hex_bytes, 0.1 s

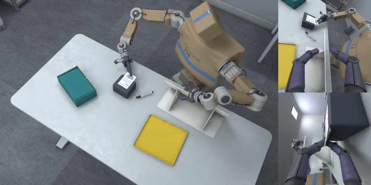R 24 1520 1075, 28 5 -96, -1 100 5, 0, tips 0 -7 147, 0 8 147. L 312 1291 825, -41 61 68, 45 -51 73, 30, tips 0 23 146, 0 -23 147. Base. Camera 1602, 5 85 52, 100 -5 0

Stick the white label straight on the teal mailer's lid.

8027367F3800800800FFF80082A7E88007B77D2800800800800800800C34800800800800800800800800800
